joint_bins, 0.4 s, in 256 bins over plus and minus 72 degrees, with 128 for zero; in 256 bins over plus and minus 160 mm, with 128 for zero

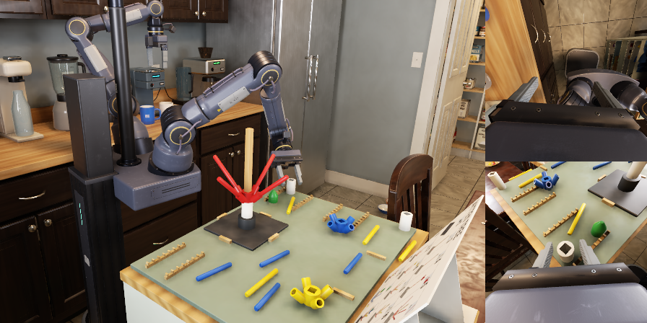R joints 25 45 12 104 -77 84 -21, 363 -449 57, -38 -69 -62, -88 48 0, 53. L joints -33 -18 -6 99 -21 107 23, 251 251 407, 0 0 -100, 0 -100 0, 110. Torso joints 583. Base. Camera -619 -1285 580, 63 70 -33, 75 -66 2

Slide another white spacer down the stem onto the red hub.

128 130 128 128 127 127 129 122 128 128 128 128 128 128 128 255 129 128 128 128
